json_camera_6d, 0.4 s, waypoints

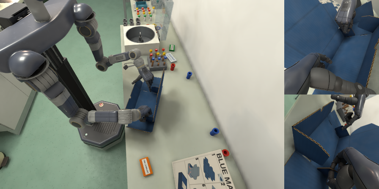R 30 148 866, 42 63 65, 33 -78 53, 0, tips 17 36 106, 20 50 106, 7 45 63, -10 43 56, -22 42 51. L 31 -60 988, 11 67 73, -60 -54 59, 81, tips 81 25 96, 21 -98 125, 6 -44 74, -10 -40 66, -21 -39 60. Base. Camera 838, 0 -57 -82
{"right": {"position": [0.030, 0.148, 0.866], "rotation": [-0.844, 0.008, 0.537, 0.332, -0.777, 0.535], "gripper": 0.000, "thumb": [0.017, 0.036, 0.106], "index": [0.020, 0.050, 0.106], "middle": [0.007, 0.045, 0.063], "ring": [-0.010, 0.043, 0.056], "little": [-0.022, 0.042, 0.051]}, "left": {"position": [0.031, -0.060, 0.988], "rotation": [-0.792, 0.503, -0.347, -0.602, -0.540, 0.588], "gripper": 0.081, "thumb": [0.081, 0.025, 0.096], "index": [0.021, -0.098, 0.125], "middle": [0.006, -0.044, 0.074], "ring": [-0.010, -0.040, 0.066], "little": [-0.021, -0.039, 0.060]}, "base": [0.000, 0.000, 0.000]}

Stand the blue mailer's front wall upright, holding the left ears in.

{"right": {"position": [0.029, 0.152, 0.872], "rotation": [-0.847, 0.003, 0.531, 0.334, -0.775, 0.537], "gripper": 0.000, "thumb": [0.021, 0.055, 0.094], "index": [0.024, 0.034, 0.095], "middle": [0.007, 0.045, 0.062], "ring": [-0.010, 0.043, 0.056], "little": [-0.021, 0.042, 0.051]}, "left": {"position": [0.051, -0.043, 1.002], "rotation": [-0.797, 0.497, -0.344, -0.595, -0.545, 0.591], "gripper": 0.084, "thumb": [0.078, 0.030, 0.094], "index": [0.021, -0.098, 0.125], "middle": [0.006, -0.044, 0.074], "ring": [-0.010, -0.040, 0.066], "little": [-0.021, -0.039, 0.060]}, "base": [0.000, 0.000, 0.000]}
